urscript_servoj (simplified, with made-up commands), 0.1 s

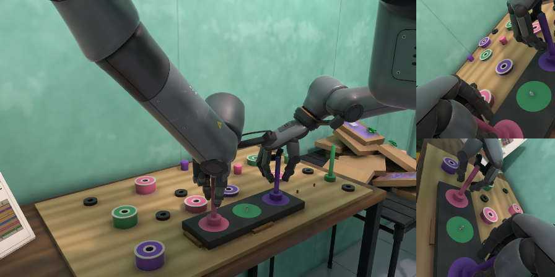R joints 11 55 -55 127 24 -49 22, 412 -89 98, 1 -2 -100, 67 74 -1, 17, tips 17 30 124, 25 63 125, 6 63 124, -13 40 66. L joints 76 62 -127 123 -6 -40 109, 429 98 100, 0 0 -100, -89 46 0, 17, tips 17 -30 123, 25 -64 124, 6 -64 124, -13 -40 66. Torso joints 756. Camera -78 562 447, 72 -63 -31, -66 -75 0
right: servoj([0.1845, 0.9579, -0.9605, 2.2173, 0.4186, -0.8579, 0.3761])
right: rq_move(209)
right: set_thumb([0.017, 0.030, 0.124])
right: set_index([0.025, 0.063, 0.125])
right: set_middle([0.006, 0.063, 0.124])
right: set_ring([-0.013, 0.040, 0.066])
left: servoj([1.3317, 1.0897, -2.2088, 2.1532, -0.1045, -0.7046, 1.9105])
left: rq_move(210)
left: set_thumb([0.017, -0.030, 0.123])
left: set_index([0.025, -0.064, 0.124])
left: set_middle([0.006, -0.064, 0.124])
left: set_ring([-0.013, -0.040, 0.066])
set_torso([0.756])

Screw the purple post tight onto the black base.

right: servoj([0.4599, 1.0993, -1.0989, 2.1776, 0.9731, -0.7068, -0.1629])
right: rq_move(210)
right: set_thumb([0.017, 0.029, 0.123])
left: servoj([1.2659, 0.9945, -2.1291, 2.2024, 0.0714, -1.0817, 2.1139])
left: rq_move(232)
left: set_thumb([0.017, -0.035, 0.123])
left: set_index([0.025, -0.060, 0.124])
left: set_middle([0.006, -0.059, 0.124])
